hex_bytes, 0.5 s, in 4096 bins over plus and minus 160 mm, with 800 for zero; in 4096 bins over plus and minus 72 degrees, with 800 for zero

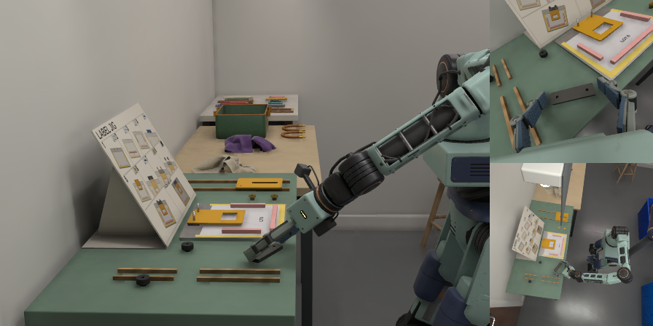R 36 494 1338, -63 65 42, 55 0 83, 114. Base. Camera 514, 0 23 97, 100 2 0

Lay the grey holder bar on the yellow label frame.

8087FE7FA8008008005A0800800800
